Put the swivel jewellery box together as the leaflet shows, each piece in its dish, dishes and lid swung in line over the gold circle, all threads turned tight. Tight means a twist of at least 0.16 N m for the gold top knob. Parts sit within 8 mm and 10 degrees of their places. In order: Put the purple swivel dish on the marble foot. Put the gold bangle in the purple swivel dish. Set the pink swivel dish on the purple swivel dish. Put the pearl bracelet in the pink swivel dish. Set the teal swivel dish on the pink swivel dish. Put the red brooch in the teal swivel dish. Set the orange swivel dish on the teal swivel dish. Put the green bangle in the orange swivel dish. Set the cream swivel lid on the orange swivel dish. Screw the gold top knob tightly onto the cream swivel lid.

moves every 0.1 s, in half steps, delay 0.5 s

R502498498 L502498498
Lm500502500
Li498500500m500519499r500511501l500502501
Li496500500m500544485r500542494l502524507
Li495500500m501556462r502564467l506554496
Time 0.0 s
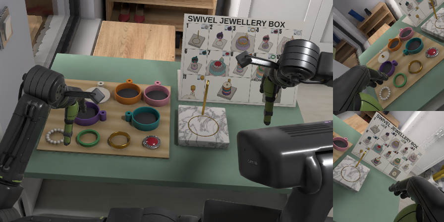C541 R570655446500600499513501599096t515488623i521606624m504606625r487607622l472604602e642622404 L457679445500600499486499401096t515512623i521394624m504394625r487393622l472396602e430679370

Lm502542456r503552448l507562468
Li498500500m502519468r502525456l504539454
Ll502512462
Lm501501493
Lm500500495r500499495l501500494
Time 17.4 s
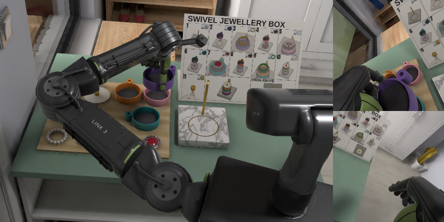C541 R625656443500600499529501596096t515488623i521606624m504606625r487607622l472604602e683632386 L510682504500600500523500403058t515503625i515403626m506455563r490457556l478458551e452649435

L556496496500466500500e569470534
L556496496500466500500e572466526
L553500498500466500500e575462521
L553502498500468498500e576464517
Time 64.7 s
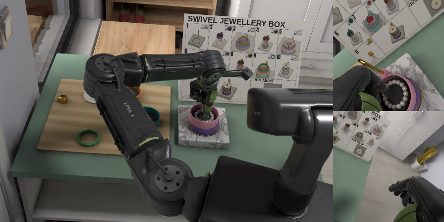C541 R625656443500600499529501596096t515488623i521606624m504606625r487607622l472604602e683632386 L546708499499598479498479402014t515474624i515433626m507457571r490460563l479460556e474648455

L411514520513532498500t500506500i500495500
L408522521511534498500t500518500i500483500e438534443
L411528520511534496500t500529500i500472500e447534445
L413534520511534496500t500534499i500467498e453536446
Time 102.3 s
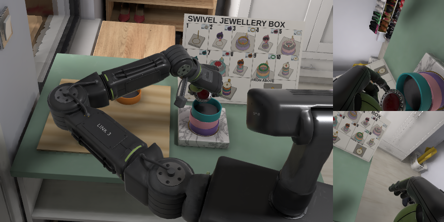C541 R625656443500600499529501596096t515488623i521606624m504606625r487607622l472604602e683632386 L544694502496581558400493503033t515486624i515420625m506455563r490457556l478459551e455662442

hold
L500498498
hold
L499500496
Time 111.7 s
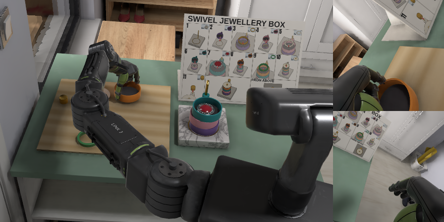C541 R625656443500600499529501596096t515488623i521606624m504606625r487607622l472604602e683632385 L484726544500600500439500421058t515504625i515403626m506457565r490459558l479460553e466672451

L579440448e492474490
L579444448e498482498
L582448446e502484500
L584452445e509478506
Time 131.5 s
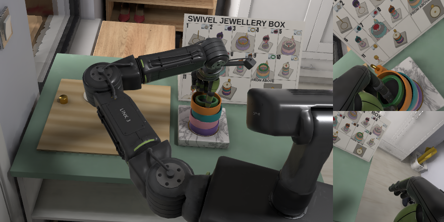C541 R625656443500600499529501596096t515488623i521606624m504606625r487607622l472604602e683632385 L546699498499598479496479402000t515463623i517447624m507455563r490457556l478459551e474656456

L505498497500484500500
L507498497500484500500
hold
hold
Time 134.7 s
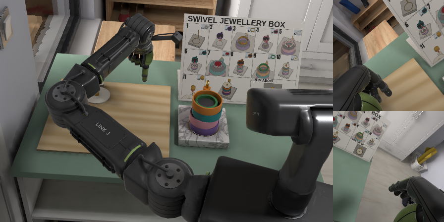C541 R625656443500600500529501596096t515488623i521606624m504606625r487607622l472604602e683632385 L493695525500600491495491401017t515476625i516431626m506456574r490460566l479461560e454660440

L420548536506504499500
L436554528e515512519
L453556520
L476548510
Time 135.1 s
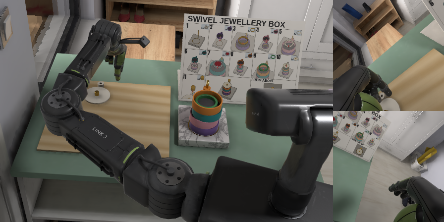C541 R625656443500600499529501596096t515488623i521606624m504606625r487607622l472604602e683632386 L475702533500600496490496401017t515476625i516431626m506456574r490460566l479461560e452663438

L493536503502500502500
L500514498
L503502496
hold
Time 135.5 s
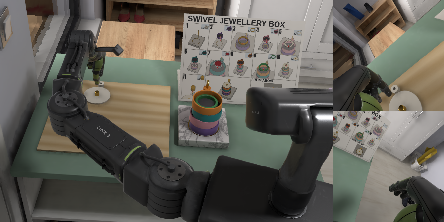C541 R625656443500600500529500596096t515488623i521606624m504606625r487607622l472604602e684632385 L459714541501600499487499401017t515476625i516431626m506456574r490460566l479461560e455666441

hold
hold
L500496498
L502504498500502500500
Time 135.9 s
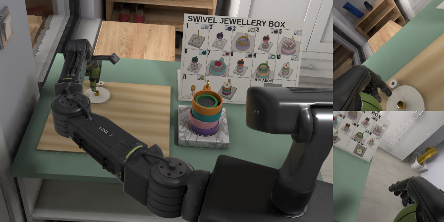C541 R625656443500600499529501596096t515488623i521606624m504606625r487607622l472604602e684631385 L457721542500600500487500401017t515476625i516431626m506456574r490460566l479461560e456669443

L504518501
L504528503500502500500
L502534500
L502530498
L500522498
L500512498
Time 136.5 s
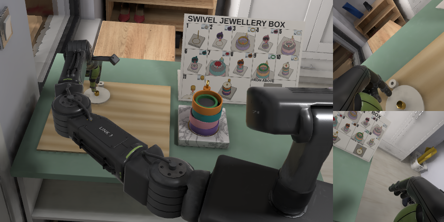C541 R625656443500600499529501596096t515488623i521606624m504606625r487607622l472604602e684631385 L457722542500600500487500401017t515476625i516431626m506456574r490460566l479461560e456669443

Li499500500
hold
hold
Lt500494500i500506500
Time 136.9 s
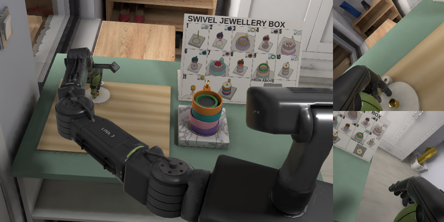C541 R625656443500600499529501596096t515488623i521606624m504606625r487607622l472604602e684631385 L457729543500600500486499401017t515476625i516431626m506456574r490460566l479461560e458672444

hold
Li500507500
Lt500493499i501507499
Lt500493500i501507500
Li501506500
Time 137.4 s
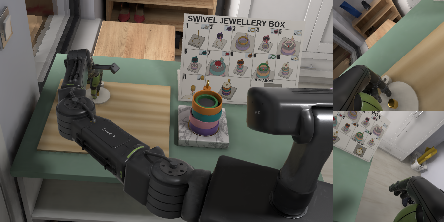C541 R625656442500600500529500596096t515488623i521606624m504606625r487607622l472604602e684631386 L457730543500600500486500401017t515476625i515431626m506456574r490460566l479461560e458673445

Lt500494500i500501500
Lt500493499i500499499
Lt500492499
Lt500492499
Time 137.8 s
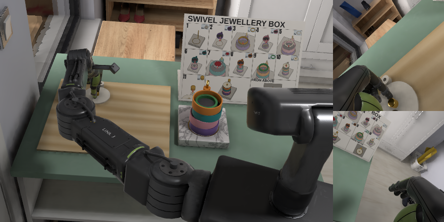C541 R625656442500600500529500596096t515488623i521606624m504606625r487607622l472604602e684631386 L457730543500600500486500401010t515472625i515438626m506456574r490460566l479461560e458673445

Lt500496499i500501500
Lt501495498i501508498m500500499r500500499l500500499
Lt501491497i502513496m500500497r500500497l500500498
Lt501487496i502515495l501500497
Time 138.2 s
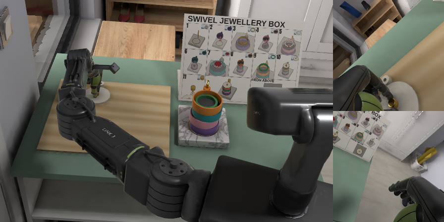C541 R625656442500600500529500596096t515488623i521606624m504606625r487607622l472604602e684631386 L457729543500600500486500401005t515468625i516439626m506456574r490460566l479461560e458673445

Lm500500497r500500497
Lm500500497r500500497l501499497
Lm500500497r500500497
hold
Lm500500497r500500497l500500498
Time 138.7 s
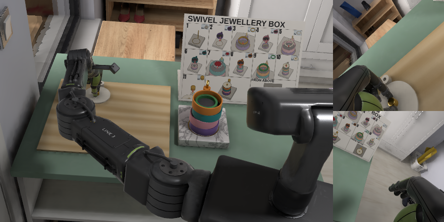C541 R625656442500600500529501596096t515488623i521606624m504606625r487607622l472604602e684631386 L457730543500600500486500401002t515465625i516439625m506456573r490460564l479461558e458673445

L501500496
L501488496
L505472495m500500497r499499498l500499498
L514454492t501491497i501510497
L532442484t501495498i501506498m500500497
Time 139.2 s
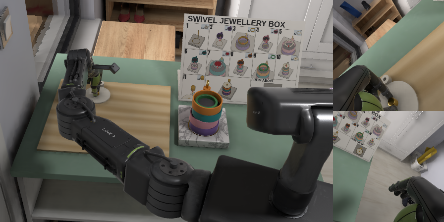C541 R625656442500600500529501596096t515488623i521606624m504606625r487607622l472604602e684631386 L457730543500600500486500401001t515464625i515439625m507456569r491460561l479460555e458673445

L554432474t501493498i501508498m500500499r500498500l500499500
Re498500502 L570432466500498500500t501493498i501507498e476472475
L578434464t501491498i501508498m500500501
L585438461500498498500t501490497i501509497m500499500r500499499
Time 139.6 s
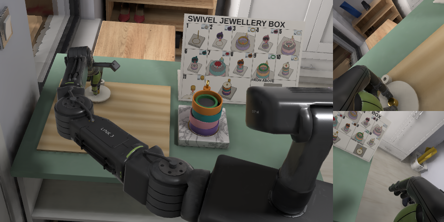C541 R625656443500600499529501596096t515488623i521606624m504606625r487607622l472604602e684631386 L458726543500600500486500401002t515464625i515440625m507456566r490460558l479460552e458672444

L589444460t501489497i502511497l500500499
L591448458498496500500t501488496i502512496m500499499
L594450457498496500500t501487496i502513496
L596452457500496500500
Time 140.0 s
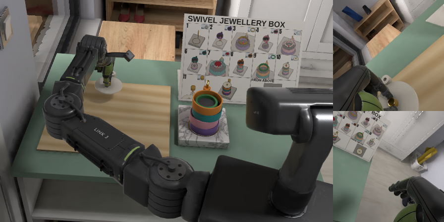C541 R625656442500600499529501596096t515488623i521606624m504606625r487607622l472604602e684631385 L470713537500600500487500401002t515465625i515439625m507456564r490458557l478459552e453666439

L596456457500496500500e517478518
L596458455498496500500r500500499
L596458455498494500500
L598462456
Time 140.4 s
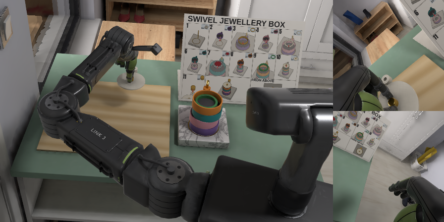C541 R625656443500600499529501596096t515488623i521606624m504606625r487607622l472604602e683631385 L492700527500600500489500401002t515465625i516440625m507455563r490457557l478459551e451663437

L598466456500496500500
L598468456
L596472455500498500500e548472536
L587482460e547472531
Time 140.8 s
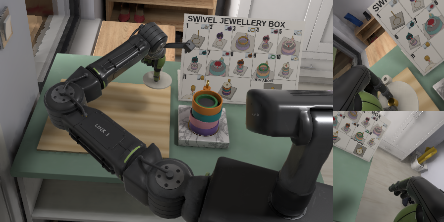C541 R625656443500600499529501596096t515488623i521606624m504606625r487607622l472604602e683632385 L510692519500600500493500400002t515465625i516440625m507455563r490457556l478459551e454660440

L572490465
L550504475498500500500
L527514487t502489496i502511496m500500499l500499500
L511516494t501493498i501508498
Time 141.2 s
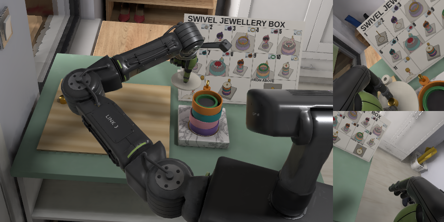C541 R625656443500600499529501596096t515488623i521606624m504606625r487607622l472604602e683632385 L532685510499600500496500400002t515465625i515440625m507455563r490457556l478459551e463655448

L503508496t501494498i501506498m500501501r500500501l501500501
Lm500501502r500500502
Lm500501503l501501502
Lr500501501
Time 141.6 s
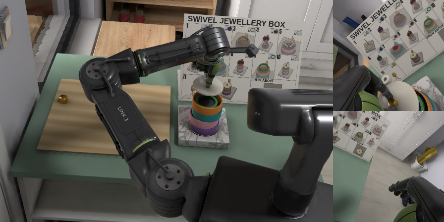C541 R625656442500600499529501596096t515488623i521606624m504606625r487607622l472604602e683632385 L546685503499600500496500400002t515465625i516440625m507455563r490457556l478459551e472651454

L498500500500500498500
L498508502
L498512500500500498500
L498512498500500498500
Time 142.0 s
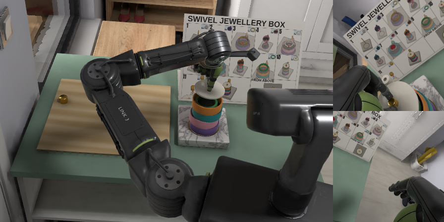C541 R625656442500600499529501596096t515488623i521606624m504606625r487607622l472604602e683632385 L546687503500600500496500400002t515465624i516439625m507456564r490457557l479459552e473652455

L500512498
L500512498
L500512498
L498512498
L498508498
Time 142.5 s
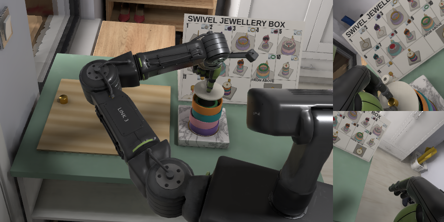C541 R625656443500600499529501596096t515488623i521606624m504606625r487607622l472604602e683632385 L546688503501600500496500400002t515465624i516439625m507456565r490458558l479459553e472653455

L500502498
hold
hold
L500502498
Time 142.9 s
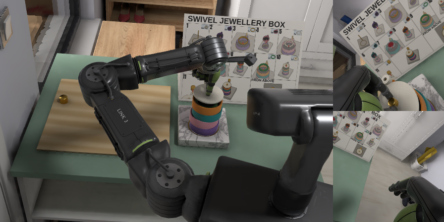C541 R625656443500600499529501596096t515488623i521606624m504606625r487607622l472604602e683632385 L546692503501600500496500400002t515465624i516439625m507456565r490458558l479459553e472655455

L500508498
L498510498
L498508498t501496499i501505499r500500501
L500504500t500499500i500502500r500500501
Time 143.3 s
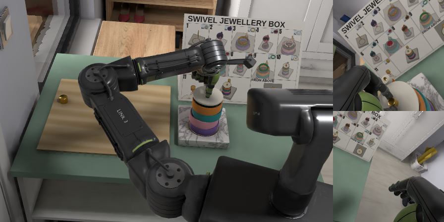C541 R625656443500600499529501596096t515488623i521606624m504606625r487607622l472604602e683632385 L546693503501600500496500400002t515465624i516439625m507456565r490458558l479459553e471655455

L500500502t500501500i500499500r500500499
Lt500503500i500497500r500500499
Lt500505500i500494500
Lt500508500i499494500m500500502r500500502l500501502
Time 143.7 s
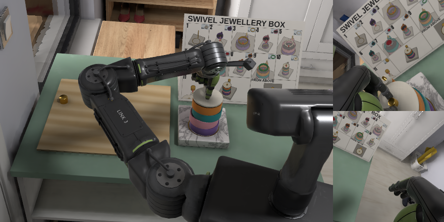C541 R625656443500600499529501596096t515488623i521606624m504606625r487607622l472604602e683632385 L546695503501600500496500400002t515465624i516439625m507456565r490458558l479459553e471656455

Lt500508500
Lt500507500m500502505r500501506l501503503
Ll501502503
L500498498t500504499i500499500m499502504r500501505
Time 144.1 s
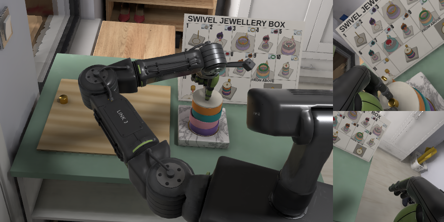C541 R625656442500600500529501596096t515488623i521606624m504606625r487607622l472604602e683632385 L546696504501600500496500400006t515468625i516438626m507456566r490458558l479459553e471656455

L500494498t501503499i500499500m499500502l500500502
L500486498t501500500m500500502
L500476498t500497501m500499502
L500466498l500499501
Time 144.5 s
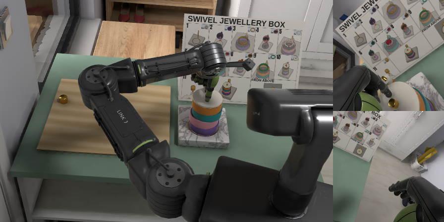C541 R625656443500600499529501596096t515488623i521606624m504606625r487607622l472604602e683632385 L546696504501600500496500400015t515475625i515433625m507456568r490459561l479461555e471656455

L498456498
L494450499t500499500m500499501
L479454502500498498500l500500501e492482490
L458462508e477488481
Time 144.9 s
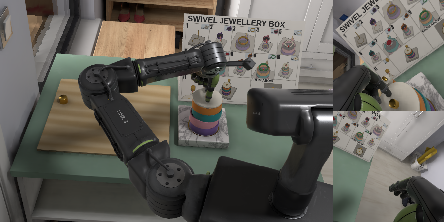C541 R625656443500600499529501596096t515488623i521606624m504606625r487607622l472604602e683632385 L546695504501600500496500400018t515478624i515432626m506458572r491460565l479462558e471656455

L430476515500496500500e461500472
L413486520500496500500t500505500i500495500e450508464
L404496522500494500500t500507500i500493500
L400504522500492502500i500494500
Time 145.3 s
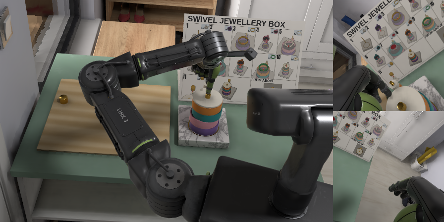C541 R625656443500600499529501596096t515488623i521606624m504606625r487607622l472604602e683632385 L545686504501600500496500400016t515475625i515431626m506457573r491460566l479461559e472653455

L400510522502490502500
L402512522502490500500
L400514522500488500500
L402518522500486502500
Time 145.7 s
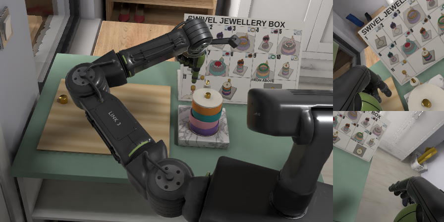C541 R625656442500600500529501596096t515488623i521606624m504606625r487607622l472604602e683632385 L532681507502600500499500400017t515476625i515430626m506457574r491460566l479461560e464652448

L404520522500486502500
L404522520500484502500
L404522520502484500500
L404526520502484500500
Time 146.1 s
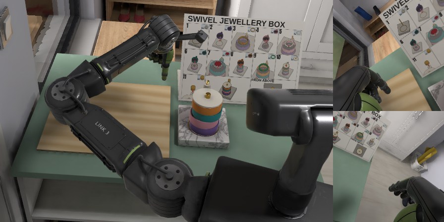C541 R625656443500600499529501596096t515488623i521606624m504606625r487607622l472604602e683632385 L510683513502600500506500400026t515481625i515425626m506457574r491460566l479461560e454657440

L404528520500484502500
L407530519500486502500
L409530519502488502500e496498489
L410532522502490502500
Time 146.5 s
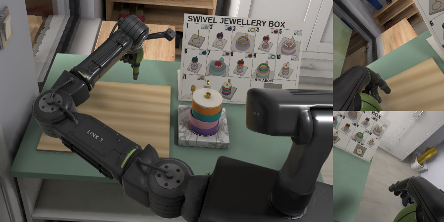C541 R625656443500600499529501596096t515488623i521606624m504606625r487607622l472604602e683632385 L488688518501600500517499401026t515481625i515424626m506457574r491460566l479461560e449661433

L411536520502490500500
L411544518500492500500
L413546520502494502500
L421550520502494502500
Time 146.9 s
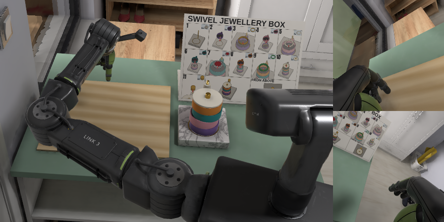C541 R625656443500600499529501596096t515488623i521606624m504606625r487607622l472604602e683632385 L466695523501600499528499404026t515482625i515424626m506457574r491460566l479461560e446663430

L438554515
L456554508
L479544504502498500500
L496530499
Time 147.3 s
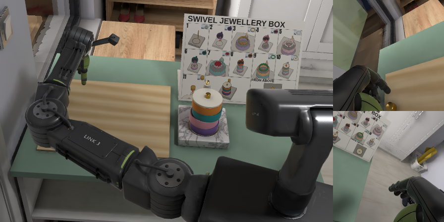C541 R625656443500600500529501596096t515488623i521606624m504606625r487607622l472604602e683632385 L446704528501600499535499406026t515482625i515424626m506457574r491460566l479461560e446664430

L502514498
hold
hold
hold
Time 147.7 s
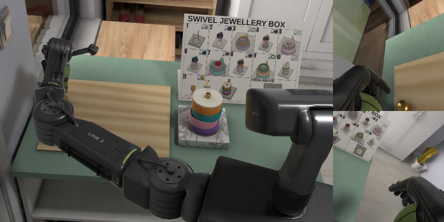C541 R625656443500600500529501596096t515488623i521606624m504606625r487607622l472604602e683632385 L431716532500600499537499407026t515482625i515424626m506457574r491460566l479461560e448666433

hold
hold
L503496496
hold
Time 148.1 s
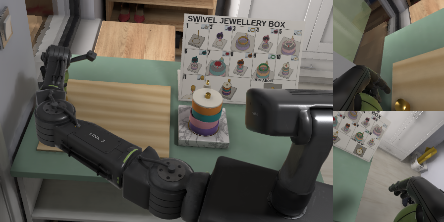C541 R625656443500600499529501596096t515488623i521606624m504606625r487607622l472604602e683632385 L430721532500600500538500408026t515482625i515424626m506457574r491460566l479461560e449667434

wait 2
L502510498
L502526498
L502532500
L502532500
L502524498
L501516496
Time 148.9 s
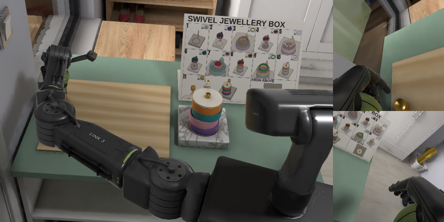C541 R625656443500600499529501596096t515488623i521606624m504606625r487607622l472604602e683632385 L430721532500600500538500408026t515482625i515424626m506457574r491460566l479461560e449667434

L500506498
hold
hold
Lt500492500i500507500
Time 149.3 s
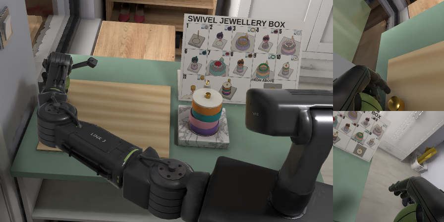C541 R625656443500600499529501596096t515488623i521606624m504606625r487607622l472604602e683632385 L430728533500600500538500408026t515482625i515424626m506457574r491460566l479461560e449669435

Lt500487500i500513500
Li500513500
Lt500494499i500505499
Lt501492497i502508497m500500497r499500498l500499498
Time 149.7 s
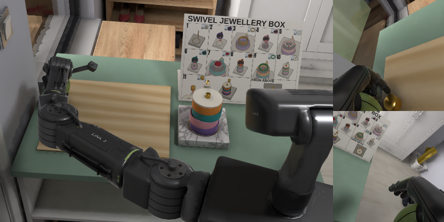C541 R625656443500600499529501596096t515488623i521606624m504606625r487607622l472604602e683632385 L430730532500600500538500408026t515482625i515424626m506457574r491460566l479461560e450670435

Lt501488496i502511496r500500497l501500497
Lt501489497m500500497l501499497
Lt501489497i501511497m500500497r500500497l501499497
Lm500500497r500500497
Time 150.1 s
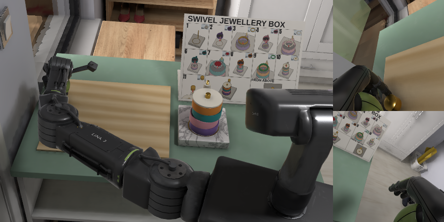C541 R625656443500600499529501596096t515488623i521606624m504606625r487607622l472604602e683632385 L430730533500600500538500408012t515473625i515433626m506457574r491460566l479461560e450670435

Lm500500497l500500498
Lm500500497r500500497l500500498
L503494496
L503486496m500500497r500499497l500499498
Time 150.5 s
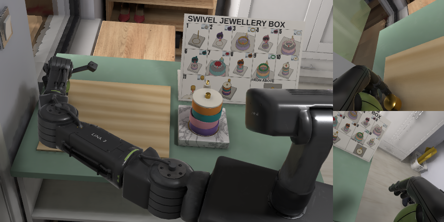C541 R625656443500600499529501596096t515488623i521606624m504606625r487607622l472604602e683632385 L430730532500600500538500408011t515472624i515434625m507457571r490460563l479460557e450670435

L502474498
L509462498
L522452494m500499498r499499499l500499498
L544440492
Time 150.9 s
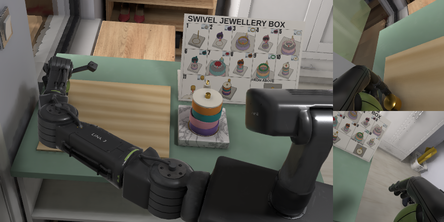C541 R625656443500600499529501596096t515488623i521606624m504606625r487607622l472604602e683632385 L430730532500600500538500408011t515471624i515434625m507456567r490460559l479460554e450670435

L565434490
L582434487m500499499r500499499
Re500500502 L590438487498502500500e498482498
L594442487
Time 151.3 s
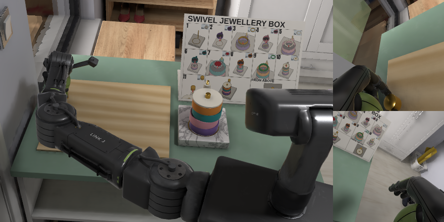C541 R625656443500600499529501596096t515488623i521606624m504606625r487607622l472604602e683632385 L432725532500600500538500408011t515471624i515434625m507456565r490459557l479459552e449669434

L596446486
L597450484500502500500
L598450486
L600454487500504500500
